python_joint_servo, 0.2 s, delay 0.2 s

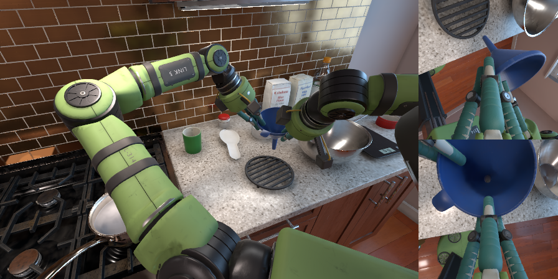R joints 124 2 -94 97 -95 69 -150, 462 156 244, 57 30 -77, 81 -38 45, 8. L joints -29 119 43 101 -45 63 -85, 490 238 249, 30 -50 -81, 86 -23 46, 8. Torso joints 723. Camera -31 149 552, 74 36 -57, 41 -91 -3
right.servo_j([2.159, 0.027, -1.632, 1.696, -1.659, 1.209, -2.626])
right.gripper.move(0.008)
left.servo_j([-0.506, 2.076, 0.749, 1.770, -0.784, 1.108, -1.481])
left.gripper.move(0.008)
torso.move(0.723)

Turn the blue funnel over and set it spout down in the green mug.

right.gripper.move(0.046)
left.servo_j([-0.506, 2.077, 0.749, 1.770, -0.784, 1.108, -1.480])
left.gripper.move(0.000)
